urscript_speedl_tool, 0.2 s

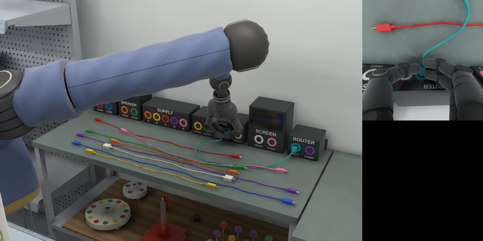R 149 783 1536, 9 95 30, -88 -6 47, 5, tips 0 -16 160, 15 10 161, -15 15 162. Base. Camera 824, -1 42 91, 100 2 0

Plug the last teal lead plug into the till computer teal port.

speedl(in_tool([-0.017, 0.001, 0.009, 0.00, 0.00, 0.00]), a=5)
rq_move(255)
set_thumb([0.000, 0.000, 0.000])
set_index([0.000, 0.000, 0.000])
set_middle([0.000, 0.000, 0.000])
set_base([0.000, 0.000, 0.00])
